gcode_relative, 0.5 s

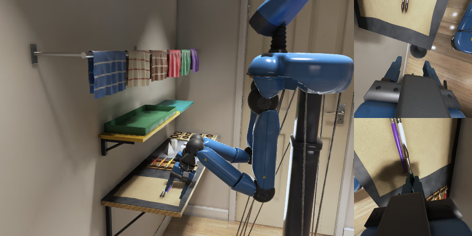R 495 -73 812, 50 -1 -86, 86 -2 50, 10. L 417 230 863, 37 0 -93, -93 0 -37, 59. Base. Camera 106 1441 1468, 24 -95 -22, -97 -25 2

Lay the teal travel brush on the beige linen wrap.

T1 G91 G1 X-6.1 Y69.2 Z-4.6 A0.0 B0.0 C0.0 S7.0
